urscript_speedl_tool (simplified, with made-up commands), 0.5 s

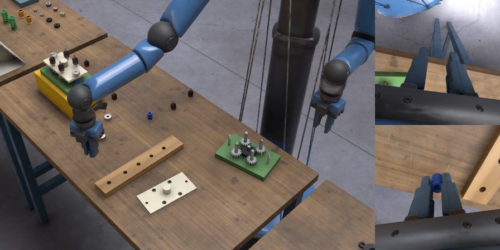R -313 1131 1089, 1 100 0, 95 -1 -32, 17. L 450 1096 1171, 1 100 0, 72 0 -70, 30. Base. Camera 1215, 0 68 73, 100 0 0

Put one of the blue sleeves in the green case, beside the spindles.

right: speedl(in_tool([0.008, 0.024, -0.003, 0.00, 0.00, 0.00]), a=5)
right: rq_move(254)
left: speedl(in_tool([0.000, 0.001, 0.000, 0.00, 0.00, 0.00]), a=5)
left: rq_move(173)
set_base([-0.001, 0.004, 0.002])
